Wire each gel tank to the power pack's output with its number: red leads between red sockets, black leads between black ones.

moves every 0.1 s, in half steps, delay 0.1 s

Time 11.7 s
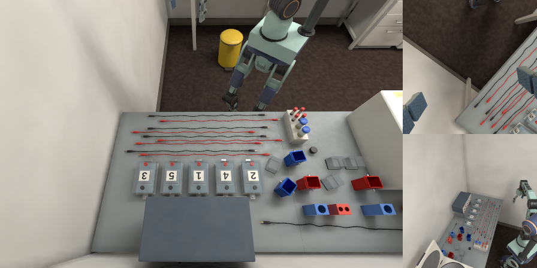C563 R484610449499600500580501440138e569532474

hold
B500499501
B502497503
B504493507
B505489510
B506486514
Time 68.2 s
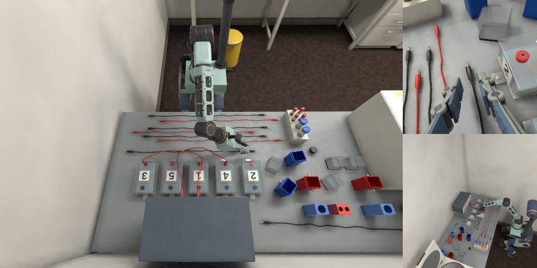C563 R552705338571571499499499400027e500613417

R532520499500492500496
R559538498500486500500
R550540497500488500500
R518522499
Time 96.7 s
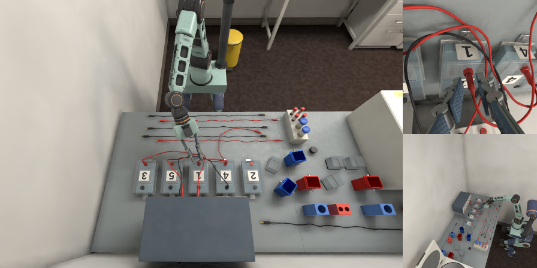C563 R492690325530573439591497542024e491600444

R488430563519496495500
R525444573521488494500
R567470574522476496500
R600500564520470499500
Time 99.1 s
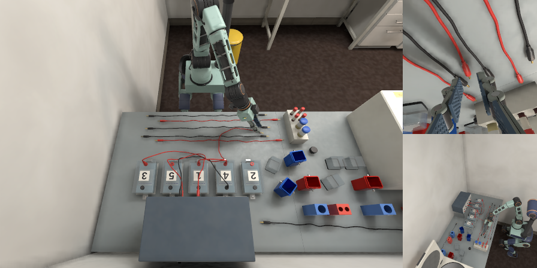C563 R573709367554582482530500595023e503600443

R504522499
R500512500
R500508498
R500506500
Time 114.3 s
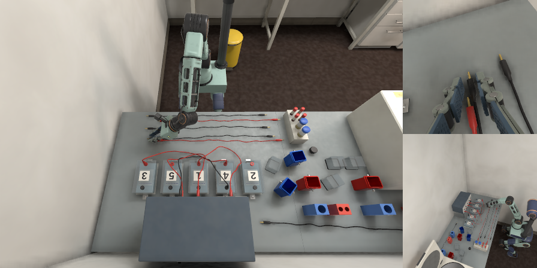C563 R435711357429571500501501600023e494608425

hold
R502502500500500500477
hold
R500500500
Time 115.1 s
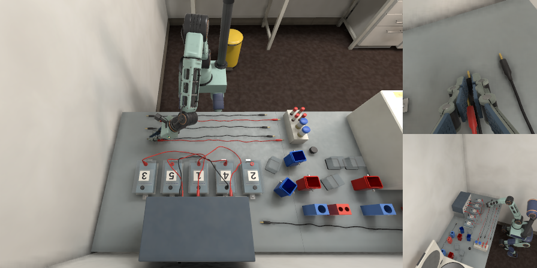C563 R435712357429571500501501600010e494608425

hold
R516476499497504494500
R534450498492508487500
R548430494486514480500
R553426489483518472500
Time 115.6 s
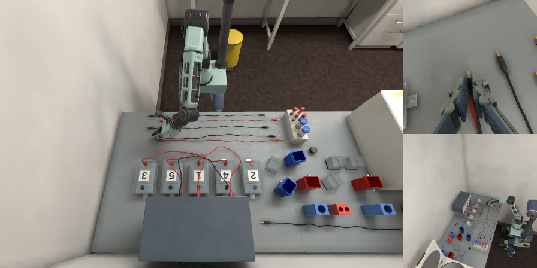C563 R441703356435576500507506600010e495605431

R555432480477522463500
R550444473475526460500
R543456468473528458500
R541464467472526456500
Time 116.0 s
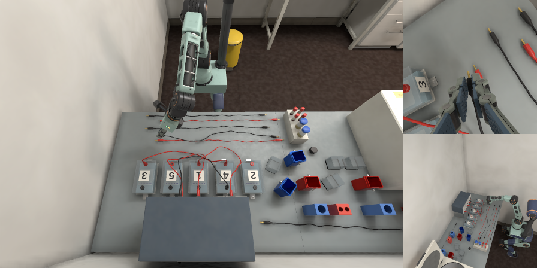C563 R452690351459591494528519594010e493602438

R537466465470526456500
R534470464472528456500
R536472463473526458500
R538472463473526458500
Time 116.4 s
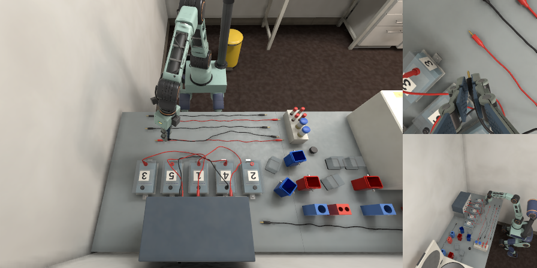C563 R460683343487597480553524581010e490601441

R540472461470528456500
R540476459472528456500
R543478452472526456500
R547482445471526458500
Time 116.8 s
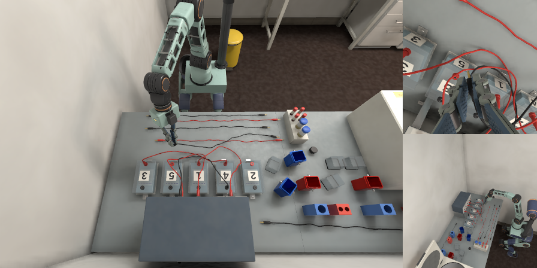C563 R469677334512591460575518563010e488600444

R558494433471526458500
R564508422473526460500
R560530415478520467500
R552546414484516476500
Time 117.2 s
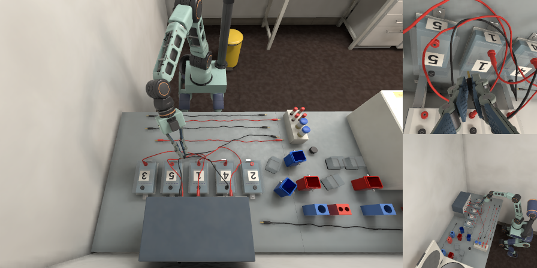C563 R481679318527576440589505546010e486601441

R542552426489510486500
R532546438495504493500
R529534444
R525522447498500498500
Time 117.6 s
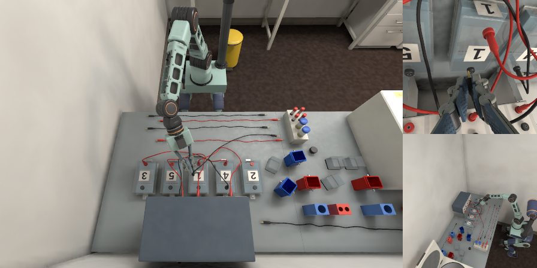C563 R489688303529571436591500542010e483607429

R524510453
R520506460
R512502476
hold
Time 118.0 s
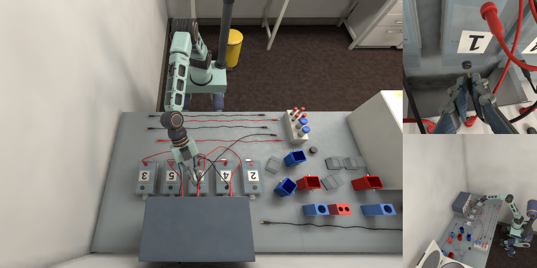C563 R493690295530570435591500542010e484611422

hold
hold
hold
hold
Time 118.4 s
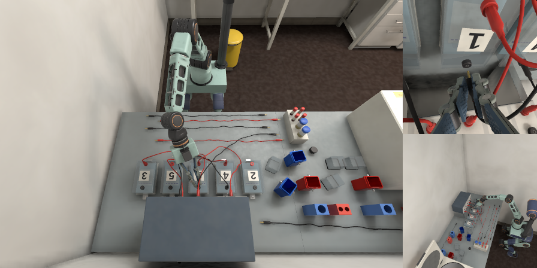C563 R493689295530570435591500542010e484611422

hold
R500508500
R500516500
R500518500
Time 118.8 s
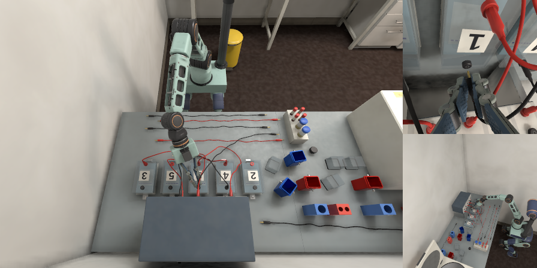C563 R493691295530570435591500542010e483611422

R500514500
R500514500
R500512500
R500508500
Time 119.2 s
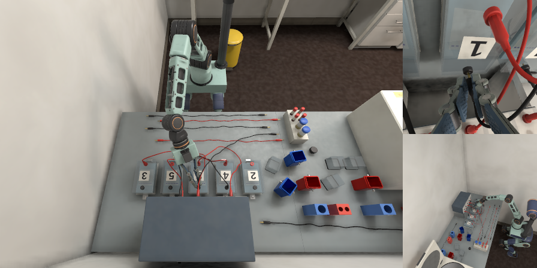C563 R493693295530570435591501542010e483612421

R500508500
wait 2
R500522500
R500536500
R500546500
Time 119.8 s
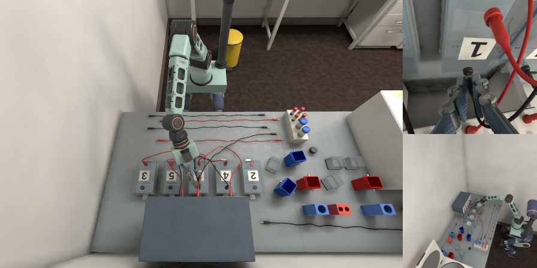C563 R493695295530569434591501542010e482612421

R500552502
R500550502
R500544502
R500542502511500502500
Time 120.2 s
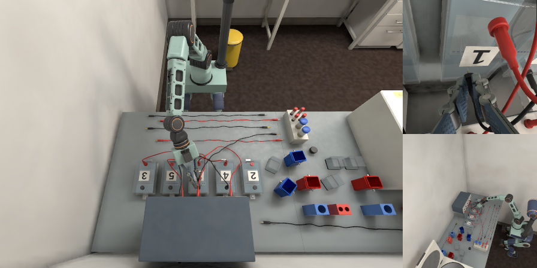C563 R493696295530567432591501542010e479613421

R500542502
hold
R500538502
R500524502
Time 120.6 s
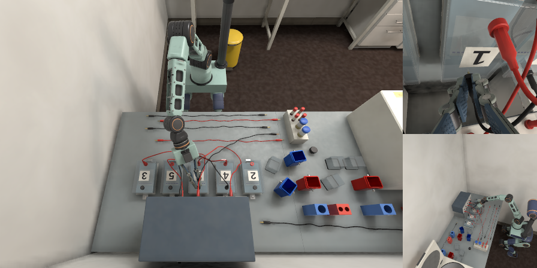C563 R493697295530567432591501541009e480613421

R500508502
R500500502
R500496502
R500494502
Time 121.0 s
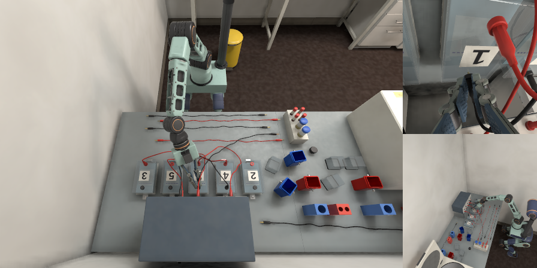C563 R493697295529570435591501542010e482613421

hold
hold
R500494502500500500514
hold
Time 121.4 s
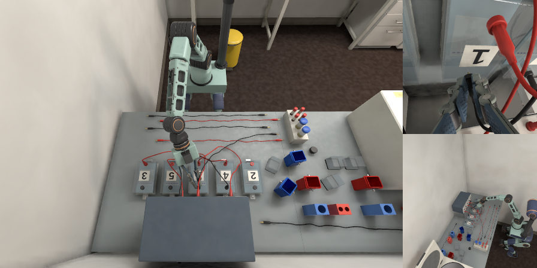C563 R493696295529570435591500542010e482612420

hold
hold
hold
hold
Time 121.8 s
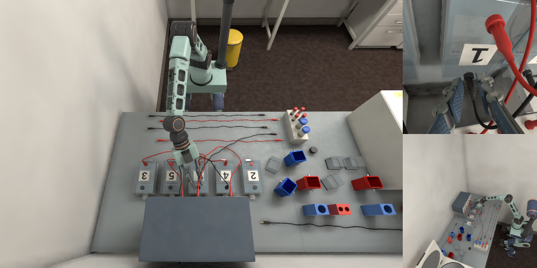C563 R493696295529570435591500542024e482612421

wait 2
R492480515
R483458533
R478436550
R476428559
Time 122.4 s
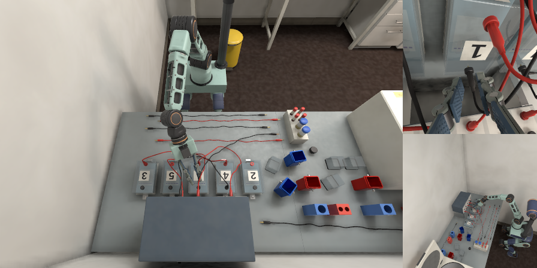C563 R490688302529570435591501541024e483608428

R478416571500498500500
R491418577502494500500
R535448575502482502500
R579486570503472504500
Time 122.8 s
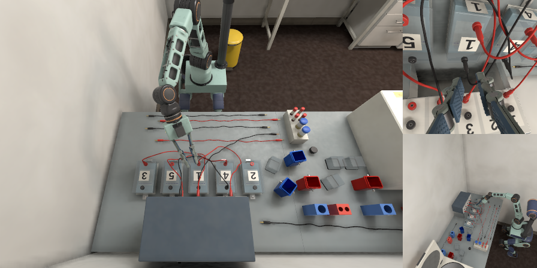C563 R490672317532570437589501546024e487600444

R608512561505468505500
R613522556505466505500
R617526553505464505500
R614526551503466504500
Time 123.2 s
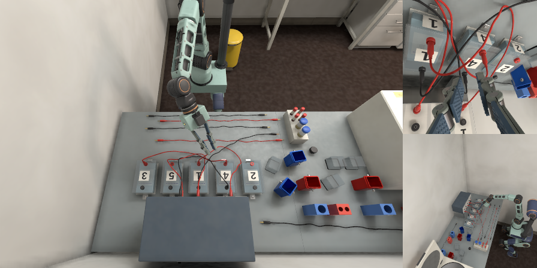C563 R514676330544574448574503567024e492598449

R614524550503466504500
R612524550505466503500
R612526552505464505500
R612526552503464506503
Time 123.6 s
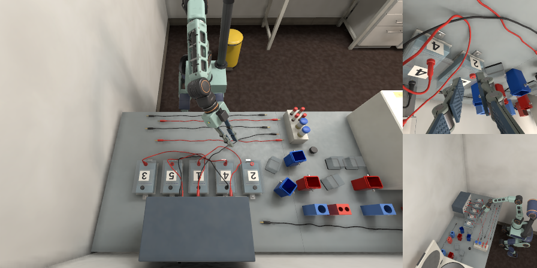C563 R538681341552576462555504584024e495598449

R612526552503466504500
R612526552505466503500
R612524550505466503500
R612524550503468504500
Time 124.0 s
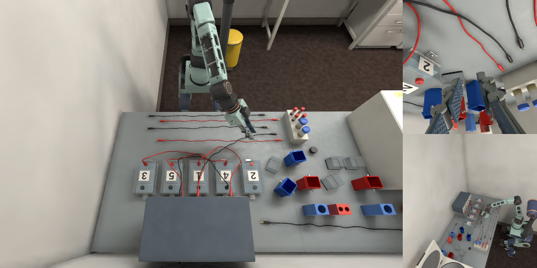C563 R563687352557579478532503595027e498599445

R610528550503468504500
R603532543503468504500
R589542534503472504500
R571550524502478502500
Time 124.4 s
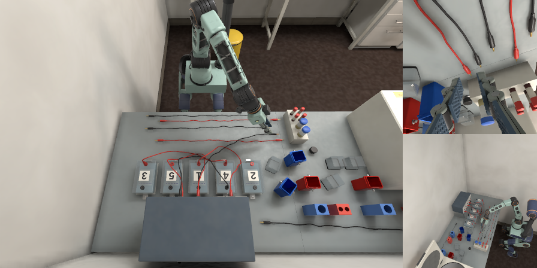C563 R585694361558581493509501600027e502603435

R549550514502484500500
R531546503500490500500
R514528500500494500500
R504510501500498500500
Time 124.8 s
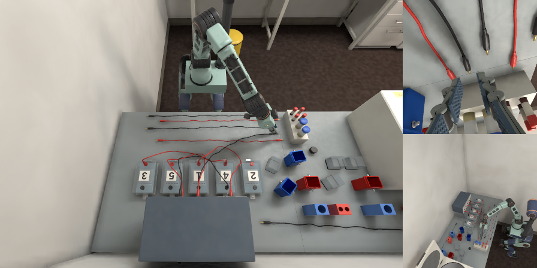C563 R593704363557582500500500600027e505607426

hold
R500498500
R500504498500500500496
R504524497
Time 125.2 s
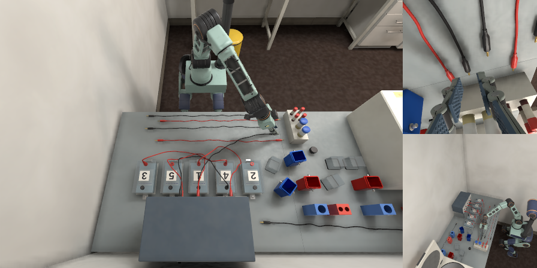C563 R593704363557582499500501600025e505608426

R508544499
R506542499
R502524500
R500512500
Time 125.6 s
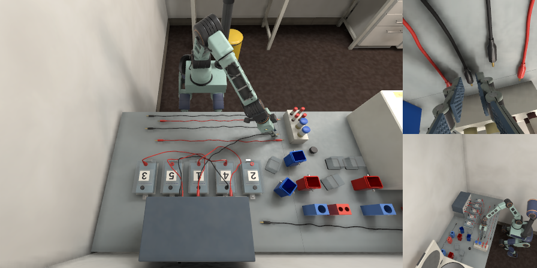C563 R594712363557582500500501600023e506610422

R500508500
hold
hold
R500504500500498500490
R500504500500498500490
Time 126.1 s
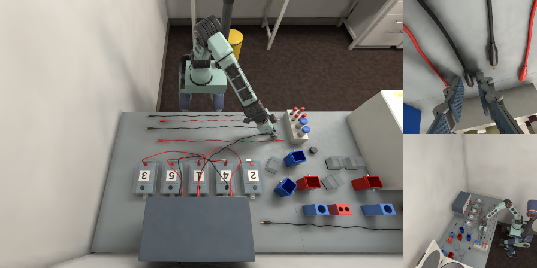C563 R594712363558582499500501600023e506610421

R500504500500500500490
R500504498500502500485
hold
hold
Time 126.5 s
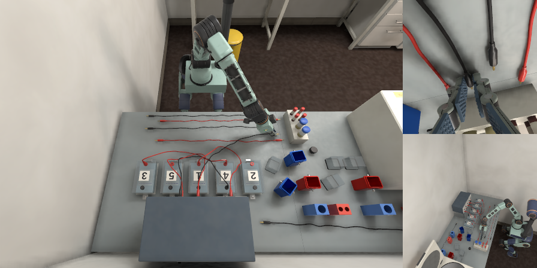C563 R594712363558581500500501600013e505610421

hold
hold
hold
hold
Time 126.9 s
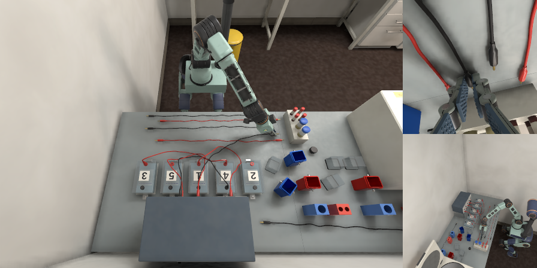C563 R594712363558581500500501600010e505610421

hold
hold
R484478499500506502500
R465450498500514502500
R448424495500522500500
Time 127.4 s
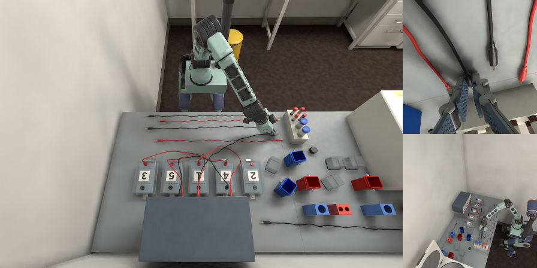C563 R592709363558582498503501600010e504607426

R438418484500530500500
R425420466500540500500
R416426447500550500500
R415436440502556500500
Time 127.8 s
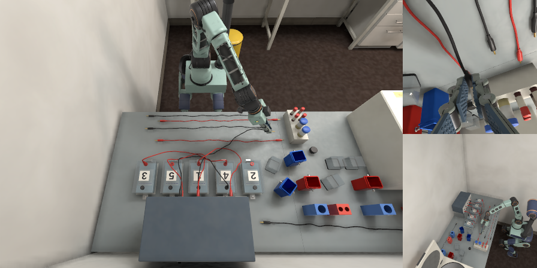C563 R577692358555581482529501596010e501600443

R418442435500558500500
R420446435500558502500
R420446435500558502500
R420448437500558500500
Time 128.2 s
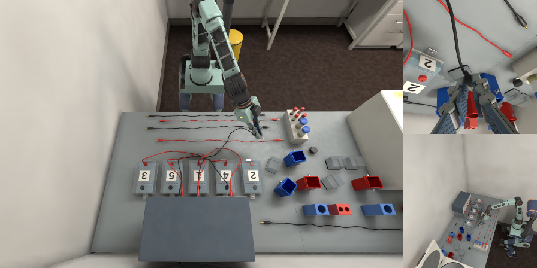C563 R559679344543582462566500575010e501598450

R418448435498560500500
R418446433498560500500
R419448431500558500500
R423456418500556500500
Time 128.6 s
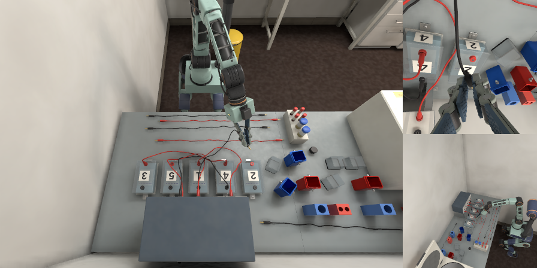C563 R541667330523581447592500540010e501598449

R429466403500552500500
R449484393500540500500
R471502387498528500500
R489516398498516500500
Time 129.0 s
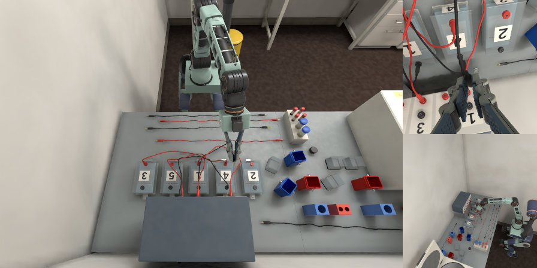C563 R528661308505582443600499507010e505605430

R497518413498510500500
R501516433
R502514451498502500500
R500506476
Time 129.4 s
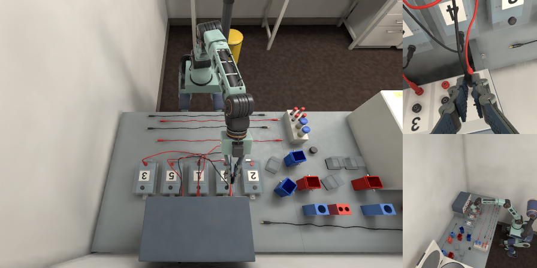C563 R527665291500582443600500500010e508615415

hold
hold
R502500500
hold
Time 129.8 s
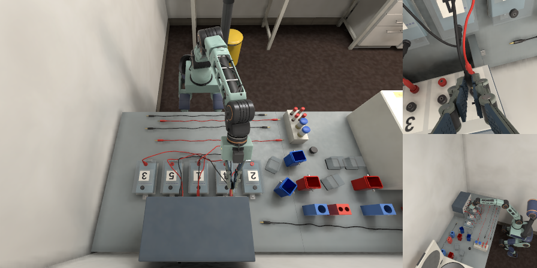C563 R527665289500581442600500500010e508615415

hold
R499500496
R500502490
R502502486
